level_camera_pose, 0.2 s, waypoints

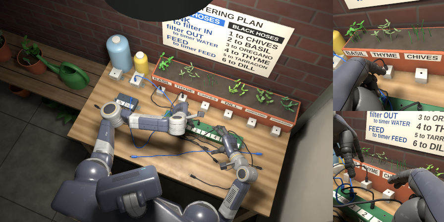R 203 1356 479, -53 74 41, 10 -42 90, 96, tips 15 -12 123, 24 106 124, 6 106 125, -10 40 66, -21 39 60. L 91 1335 601, 37 93 8, 20 0 -98, 72, tips 15 12 123, 16 -106 124, 6 -44 74, -10 -40 66, -21 -39 59. Base. Camera 2372, -1 91 42, 100 2 0
R551839370447574541510458590096t500500500i500500500m500500500r500500500l500500500 L523834400537593508520500402072t500500500i500500500m500500500r500500500l500500500 B500500500

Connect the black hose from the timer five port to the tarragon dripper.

R551839369446574540510459591096t500504501i500492501m500494500r500500499 L523834398536593507518501402066t499491502i499505501r500499499
